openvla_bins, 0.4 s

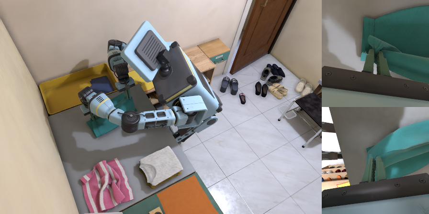R -210 -67 1599, 10 75 65, -84 42 -35, 6. L -418 67 1569, 2 67 74, 83 -42 36, 9. Base. Camera 1754, 4 -60 -80

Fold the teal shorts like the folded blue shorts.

104 111 162 116 128 114 17 122 126 139 123 125 117 13 128 128 128
